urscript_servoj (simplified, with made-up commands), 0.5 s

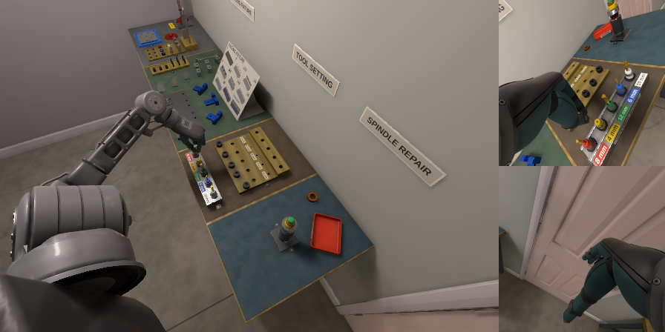R joints -1 70 49 135 85 -107 31, 344 -400 484, 0 0 -100, 100 0 0, 96, tips 15 -12 123, 21 106 124, 4 106 125, -13 107 122. L joints -38 34 56 99 84 -82 -67, 252 614 123, 0 0 -100, -86 50 0, 0, tips 15 -38 124, 17 -52 126, 7 -44 68, -10 -41 61. Torso joints 689. Base. Head 63 56. Camera 192 63 782, 25 50 -83, 89 -45 0
right: servoj([-0.0212, 1.2242, 0.8571, 2.3619, 1.4900, -1.8726, 0.5377])
right: rq_move(0)
right: set_thumb([0.015, -0.012, 0.123])
right: set_index([0.021, 0.106, 0.124])
right: set_middle([0.004, 0.106, 0.125])
right: set_ring([-0.013, 0.107, 0.122])
left: servoj([-0.6561, 0.5996, 0.9758, 1.7285, 1.4586, -1.4328, -1.1653])
left: rq_move(255)
left: set_thumb([0.015, -0.038, 0.124])
left: set_index([0.017, -0.052, 0.126])
left: set_middle([0.007, -0.044, 0.068])
left: set_ring([-0.010, -0.041, 0.061])
set_torso([0.689])
set_base([0.000, 0.000, 0.0000])
set_head([1.1040, 0.9764])

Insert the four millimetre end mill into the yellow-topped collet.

left: servoj([-0.6605, 0.5911, 0.9742, 1.7286, 1.4572, -1.4327, -1.1725])
left: set_thumb([0.016, -0.043, 0.123])
left: set_index([0.017, -0.046, 0.124])
set_base([0.000, 0.000, -0.0005])
